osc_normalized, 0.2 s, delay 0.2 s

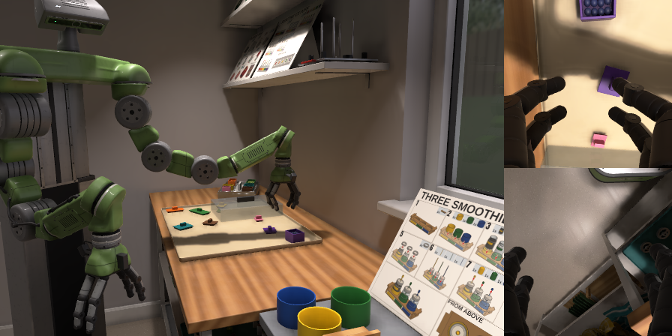R 400 -230 37, 0 0 -100, 0 100 0, 126, tips 18 -74 147, 18 74 147, -18 74 147, -18 -74 147. L 496 514 107, 0 0 -100, -65 -76 0, 49, tips 19 33 147, 18 -32 146, -18 -32 147, -18 32 147. Base. Camera 1056 -796 480, -46 87 -16, 89 46 -1

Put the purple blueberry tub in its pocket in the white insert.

[0.000, 0.000, 0.000, 0.000, 0.000, 0.000, -1.00, 0.000, 0.000, 0.000, 0.000, 0.000, 0.000, 0.000, 0.000, 0.000, 0.000, 0.000, 0.000, 0.000, 0.000, 0.000, 0.000, 0.000, 0.000, 0.22, 0.000, 0.000, 0.000, 0.000, 0.000, 0.000, 0.000, 0.000, 0.000, 0.000, 0.000, 0.000, 0.155, -0.159, 0.000]
